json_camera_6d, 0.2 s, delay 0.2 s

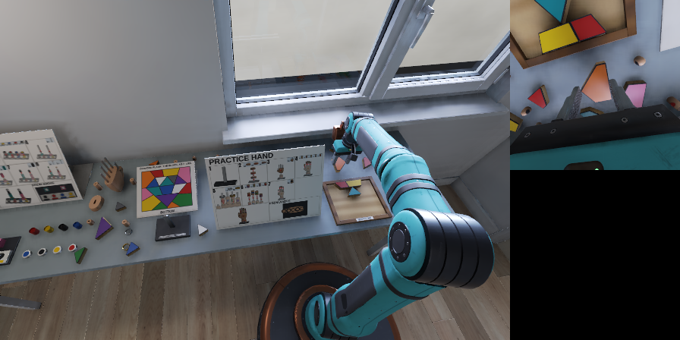R 377 -38 1049, -1 58 82, -99 8 -7, 52. Camera 898, 1 -58 -82
{"arm": {"position": [0.377, -0.038, 1.049], "rotation": [0.103, 0.814, -0.572, -0.995, 0.079, -0.068], "gripper": 0.052}}

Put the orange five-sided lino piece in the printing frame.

{"arm": {"position": [0.350, 0.039, 0.994], "rotation": [0.135, 0.811, -0.569, -0.991, 0.108, -0.081], "gripper": 0.049}}
